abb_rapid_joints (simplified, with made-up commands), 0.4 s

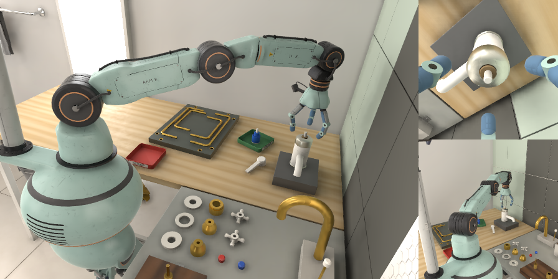R joints 62 67 25 6 86 8, 333 -617 198, 0 2 -100, 35 -94 -1, 84, tips 0 -50 147, 44 25 146, -43 25 147. Torso joints 301. Base. Camera -609 -526 696, 81 22 -54, 29 -96 4
MoveAbsJ [61.5,67.2,24.8,5.8,85.9,7.6], v10, fine, tool0;
g_MoveTo 84.3;
Set_thumb [0.0,-50.2,146.9];
Set_index [43.5,25.1,146.5];
Set_middle [-43.3,25.2,146.7];
Set_torso [301.2];
Set_base [0.0,0.0,0.0];

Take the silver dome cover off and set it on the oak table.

MoveAbsJ [61.5,67.8,24.6,5.7,85.7,7.8], v20, fine, tool0;
g_MoveTo 80.1;
Set_thumb [0.0,-47.2,146.9];
Set_index [41.0,23.6,146.5];
Set_middle [-40.8,23.2,146.7];
Set_base [0.0,-0.1,0.0];
